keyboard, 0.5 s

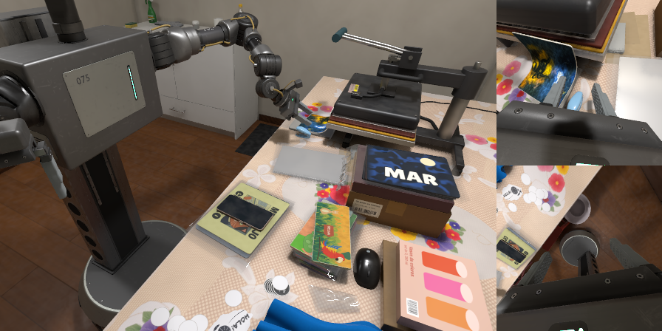R -355 307 318, 0 100 0, -89 0 -47, 110. L 238 523 1018, 81 59 6, -18 34 -92, 50. Camera 627, 0 60 80, 100 0 0

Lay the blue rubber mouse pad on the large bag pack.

L> d8 r2 w12 q1 l2 x3
